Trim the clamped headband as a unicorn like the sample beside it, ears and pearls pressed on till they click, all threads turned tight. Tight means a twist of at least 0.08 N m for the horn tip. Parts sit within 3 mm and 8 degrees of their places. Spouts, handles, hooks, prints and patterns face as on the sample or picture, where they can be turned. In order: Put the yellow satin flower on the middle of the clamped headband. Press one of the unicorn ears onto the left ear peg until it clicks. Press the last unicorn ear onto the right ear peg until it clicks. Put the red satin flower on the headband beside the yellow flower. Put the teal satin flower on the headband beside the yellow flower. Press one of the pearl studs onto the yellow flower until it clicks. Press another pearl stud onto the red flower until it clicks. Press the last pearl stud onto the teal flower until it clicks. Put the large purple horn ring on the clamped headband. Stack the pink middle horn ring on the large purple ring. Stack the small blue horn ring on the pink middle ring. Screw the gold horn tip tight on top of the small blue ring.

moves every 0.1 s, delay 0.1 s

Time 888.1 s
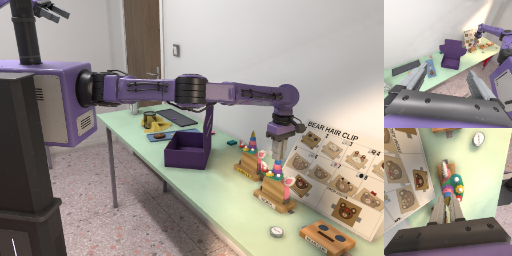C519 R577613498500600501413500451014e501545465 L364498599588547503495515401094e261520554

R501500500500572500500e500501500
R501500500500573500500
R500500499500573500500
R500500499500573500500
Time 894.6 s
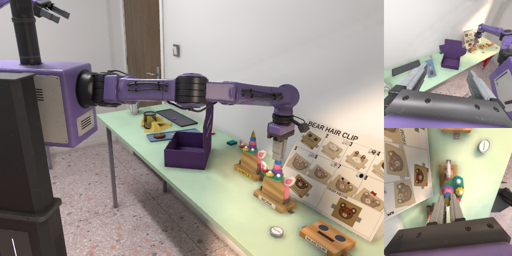C519 R577613498500600500422500437014e501545465 L364498599588547503495515401094e261520554

R500500500500571500500
R500500500500571500500
R500500500500571500500e500501500
R501500500500571500500
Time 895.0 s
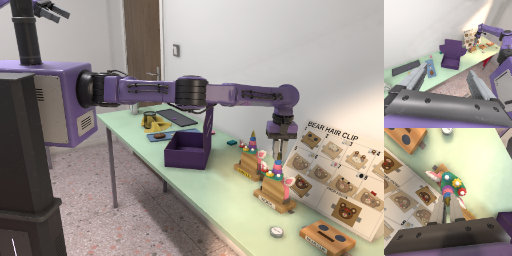C519 R577613498500600500401500512014e501546465 L364498599588547503495515401094e261520554

R501500500500571500500
R501500500500571500500
R501500500500567500500
R500500500500548500500
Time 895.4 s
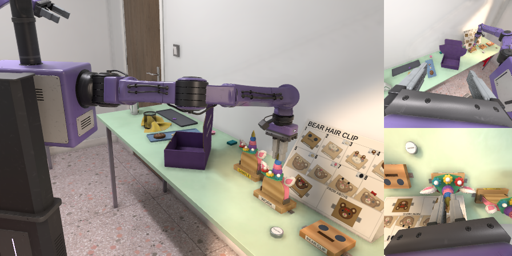C519 R577613498500600500440500580014e501547465 L364498599588547503495515401094e261520554

R500500500500527500500
hold
hold
hold
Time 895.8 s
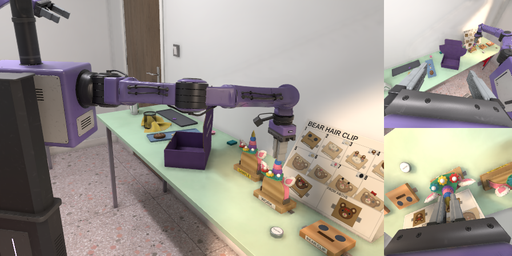C519 R577613498500600500469500595014e501548465 L364498599588547503495515401094e261520554

hold
R500500500500502500510
R500500500500500500507
R500500501500482500500e500497501
R500500501500460500500
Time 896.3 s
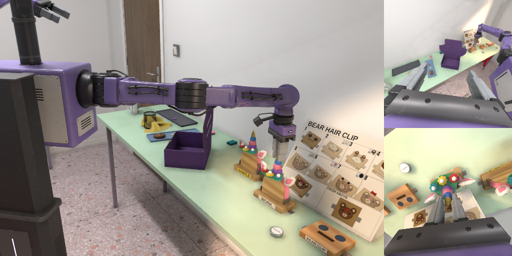C519 R577613498500600500470500595021e501548465 L364498599588547503495515401094e261520554

R500500501500442500500
R499500500500434500500
R499500500500432500500
R499500500500432500500e499495500
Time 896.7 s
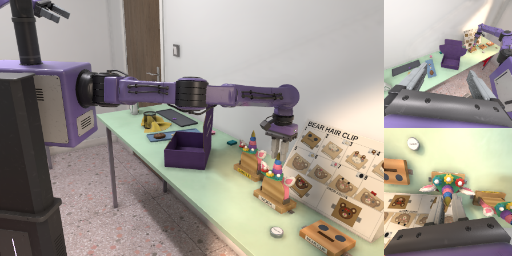C519 R577613498500600500420500560021e501547465 L364498599588547503495515401094e261520554

R499500500500432500500
R499500500500432500500
R499499500500432500500
R499499499500432500500
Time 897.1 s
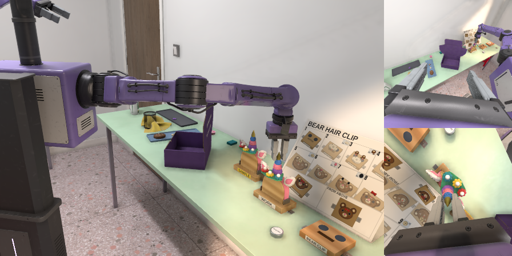C519 R577613498500600500400500497021e501546465 L364498599588547503495515401094e261520554

R500500499500432500500e499497500
R500500499500432500500
R500500499500432500500
R500500499500431500500
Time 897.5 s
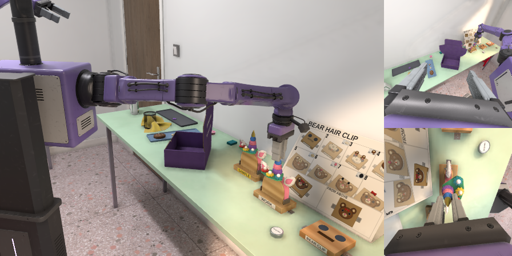C519 R577613498500600500430500429021e501545465 L364498599588547503495515401094e261520554

R500500499500431500500e500497501
R500500499500432500500
R500500500500432500500
R500499500500432500500
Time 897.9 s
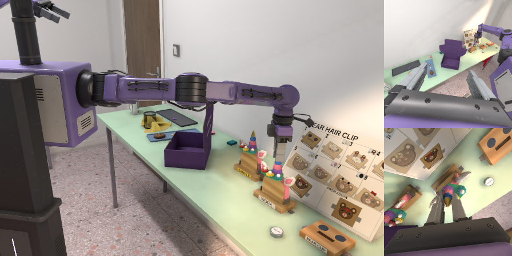C519 R577613498500600500500500400021e501544465 L364498599588547503495515401094e261520554

R500499500500432500500
R500499499500432500500e501495502
R500500499500432500500
R501500499500432500500
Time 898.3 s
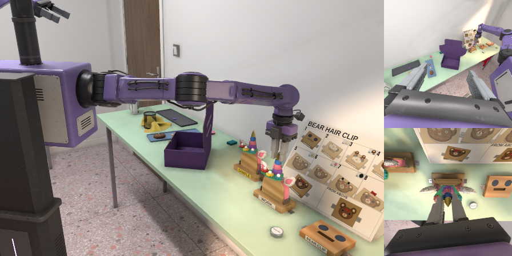C519 R577613498500600500576500435021e501544465 L364498599588547503495515401094e261520554

R501500500500432500500
R501500500500435501494
R500500500500454501500
R500500500500480500494
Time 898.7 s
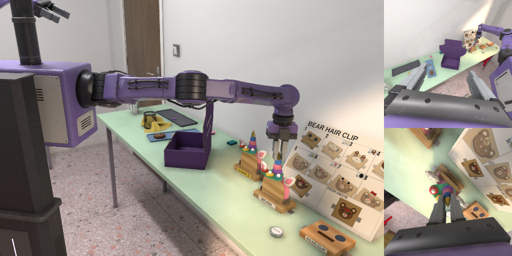C519 R577613498500600499600500504015e501543466 L364498599588547503495515401094e261520554

R500500500500515500500
R500500500500543500495e500498501
R500500500500561500500
R500500500500568500500
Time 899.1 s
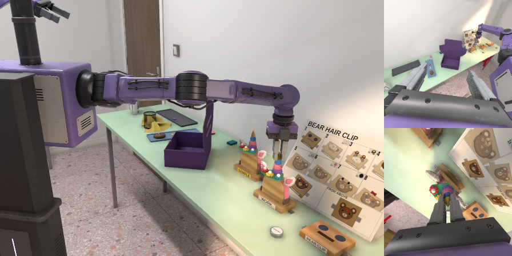C519 R577613498499600499599500489014e501543466 L364498599588547503495515401094e261520554

R500500500500569500500
R500500500500570500500
R500500500500570500500
R500500500500570500500e499499499
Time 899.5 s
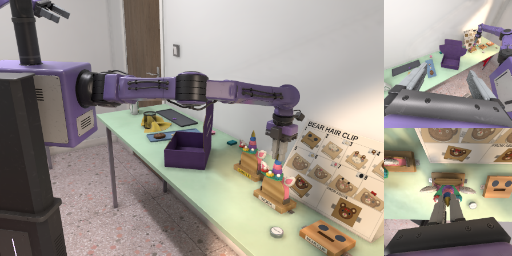C519 R577613498499600500563500422014e501544466 L364498599588547503495515401094e261520554

R500500501500570500500
R500500501500570500500
R500500501500570500500
R500500501500570500500
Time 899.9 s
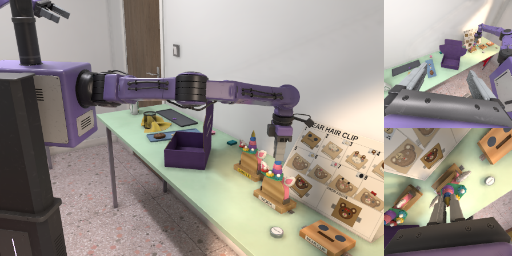C519 R577613498499600501499501400014e501544466 L364498599588547503495515401094e261520554

R500500500500570500500
R500500500500570500500
R500500500500570500500e501500500
R500500500500570500500
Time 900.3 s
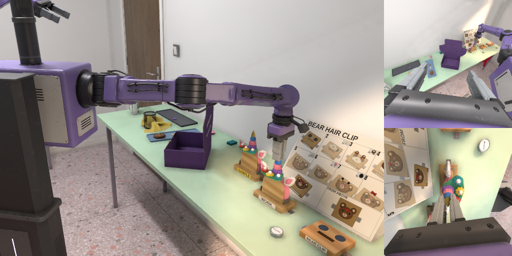C519 R577613498500600501422501438014e501545465 L364498599588547503495515401094e261520554

R500500500500570500500
R500500500500570500500
R500500500500571500500
R500500500500571501500
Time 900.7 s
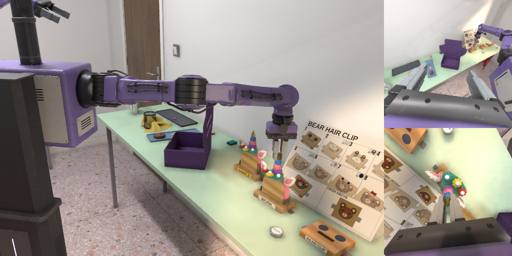C519 R577613498501600501401501511014e500546464 L364498599588547503495515401094e261520554

R500500500500571501500e500500502
R500500500500568500500
R500500500500557500500
R500500500500543500500
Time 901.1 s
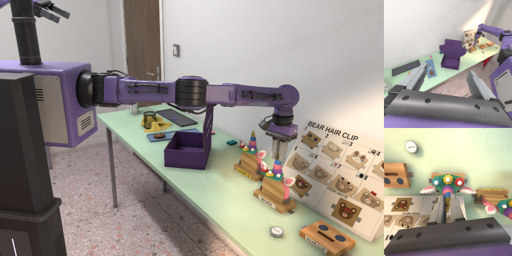C519 R577613498501600500438501578015e501546465 L364498599588547503495515401094e261520554

R500500500500529500500
R500500500500518500500
R500500500500510500500
hold
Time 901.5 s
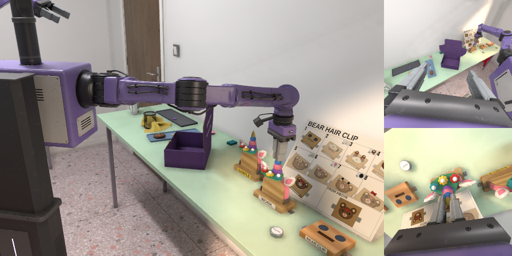C519 R577613498501600500466501594014e501547465 L364498599588547503495515401094e261520554

hold
hold
R500499500500500500510
R500499500500500500507
hold
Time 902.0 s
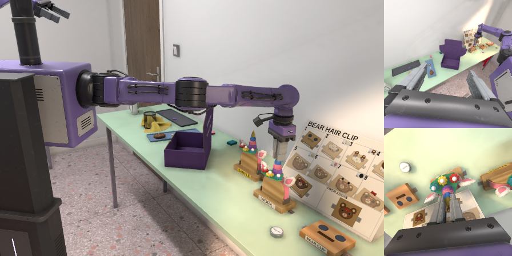C519 R577613498500600500469500595014e501547465 L364498599588547503495515401094e261520554

R500500500
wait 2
R500492500
R499483500500500500509
R495470497
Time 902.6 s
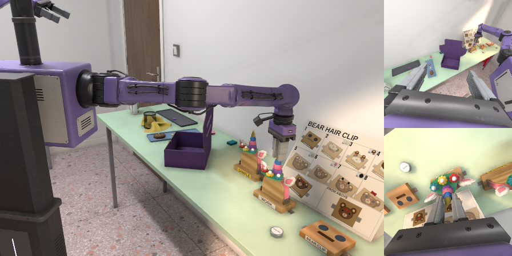C519 R577612498500600500469500595022e501547465 L364498599588547503495515401094e261520554

R489463493500500500521
R480461486
R474464482500500500508
R474472482
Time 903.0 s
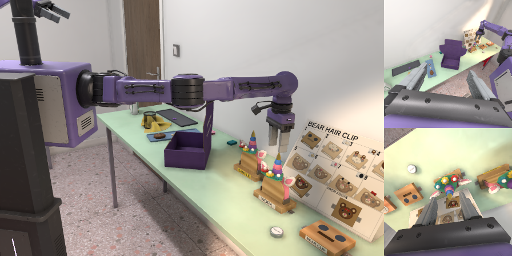C519 R573601496501600500469500595060e498544460 L364498599588547503495515401094e261520554

R479481486
R487490492
hold
hold
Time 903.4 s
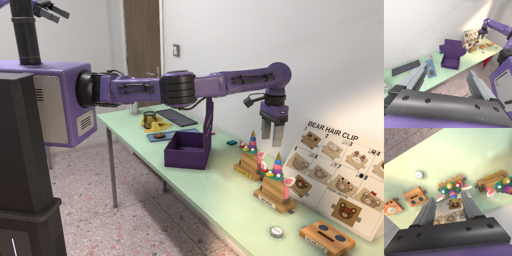C519 R567594491501600500469501595059e493540452 L364498599588547503495515401094e261520554

hold
hold
hold
hold
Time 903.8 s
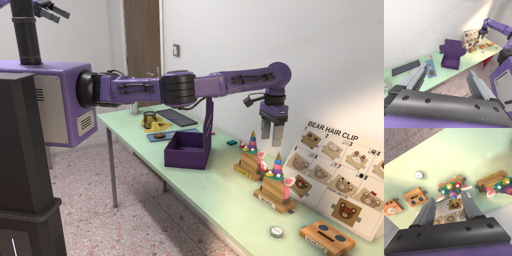C519 R567594491501600500469500595059e492540452 L364498599588547503495515401094e261520554

hold
hold
hold
hold
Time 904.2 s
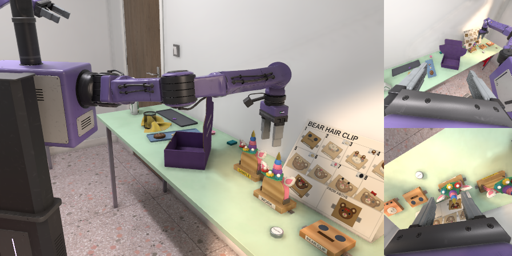C519 R567594491501600500469500595059e492540452 L364498599588547503495515401094e261520554

done
